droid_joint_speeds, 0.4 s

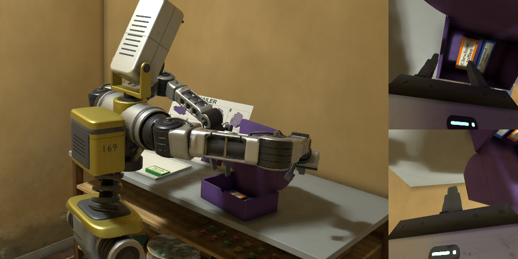R joints 99 65 -108 101 -87 32 -1, 558 -245 175, 60 44 -67, -59 81 0, 0. L joints 98 19 -106 107 -103 75 94, 429 28 110, 26 1 -96, 6 -100 0, 65. Torso joints 429. Base. Camera -667 -1366 768, 55 79 -28, 83 -56 5

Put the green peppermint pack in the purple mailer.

[0.02, 0.00, 0.01, 0.00, 0.01, 0.02, 0.00, 1.00, 0.19, 0.88, -0.20, 0.66, -0.08, -0.19, -0.58, 0.37, -0.007, 0.000, 0.000, 0.000]
